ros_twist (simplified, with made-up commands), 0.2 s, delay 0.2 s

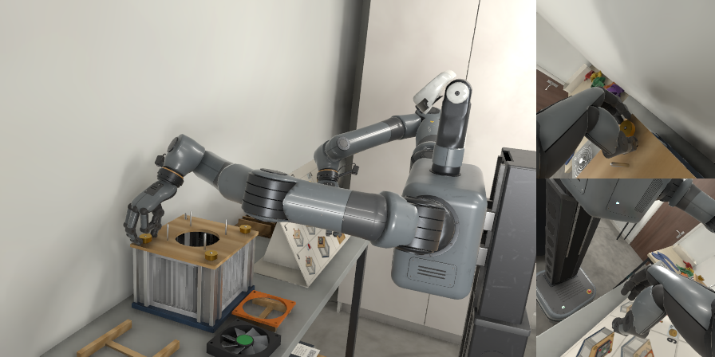R 337 -195 135, 0 0 -100, -34 94 0, 44, tips 17 16 123, 26 77 124, 6 77 124, -13 40 66. L 703 216 195, 1 0 -100, -34 -94 0, 34, tips 17 -21 123, 26 -72 124, 6 -72 124, -13 -40 67. Base. Camera 61 1182 697, 32 -90 -29, -94 -35 6

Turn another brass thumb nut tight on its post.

right_twist: {linear: {x: 0.000, y: 0.000, z: 0.000}, angular: {x: 0.00, y: 0.00, z: 0.00}}
right_gripper: {position: 0.045}
right_thumb: {thumb_x: 0.000, thumb_y: 0.000, thumb_z: 0.000}
right_index: {index_x: 0.000, index_y: 0.000, index_z: 0.000}
right_middle: {middle_x: 0.000, middle_y: 0.000, middle_z: 0.000}
right_ring: {ring_x: 0.000, ring_y: 0.000, ring_z: 0.000}
left_twist: {linear: {x: 0.000, y: 0.003, z: 0.001}, angular: {x: 0.00, y: 0.00, z: 0.00}}
left_gripper: {position: 0.034}
left_thumb: {thumb_x: 0.000, thumb_y: 0.000, thumb_z: 0.000}
left_index: {index_x: 0.000, index_y: 0.000, index_z: 0.000}
left_middle: {middle_x: 0.000, middle_y: 0.000, middle_z: 0.000}
left_ring: {ring_x: 0.000, ring_y: 0.000, ring_z: 0.000}
cmd_vel: {linear: {x: 0.000, y: 0.000}, angular: {z: 0.00}}
